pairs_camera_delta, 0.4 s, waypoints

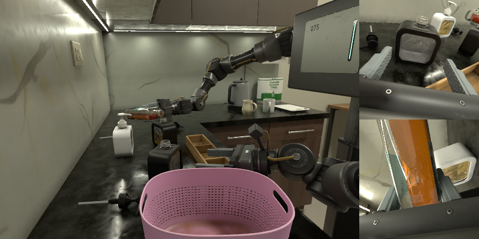R -154 -26 914, -84 19 -50, 12 98 17, 54. L 73 109 547, -90 6 44, 41 -23 88, 90. Camera 331, -3 -97 -25

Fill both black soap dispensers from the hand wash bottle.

R: position x=+2 y=+10 z=+2 rotation rx=-7.1 ry=+2.2 rz=-7.8 grip=-10 | L: position x=+1 y=+0 z=+0
